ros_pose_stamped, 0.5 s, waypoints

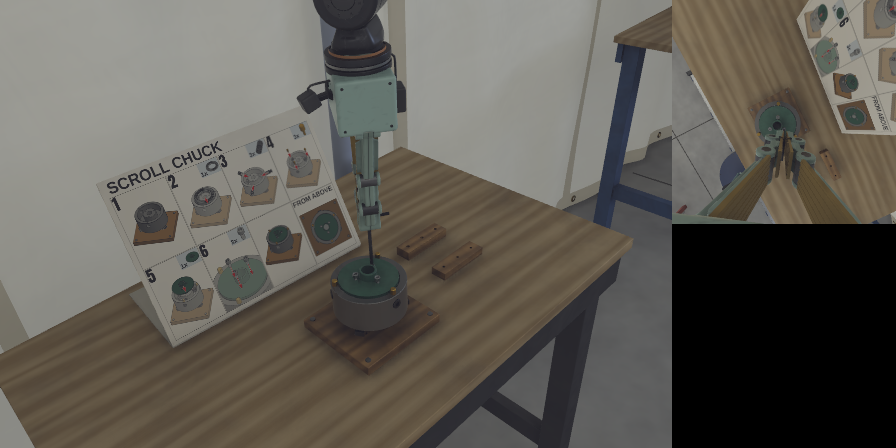R 383 -599 1073, 0 0 -100, -57 -82 0, 4. Camera 922 -4 1597, -52 -65 -56, -75 66 -8
pose: {position: {x: 0.3827, y: -0.5992, z: 1.0728}, orientation: {x: -0.955, y: 0.297, z: 0.001, w: 0.002}}
gripper: {position: 0.0035}

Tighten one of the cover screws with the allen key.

pose: {position: {x: 0.3826, y: -0.5991, z: 1.0732}, orientation: {x: -0.995, y: -0.102, z: 0.000, w: 0.003}}
gripper: {position: 0.0000}
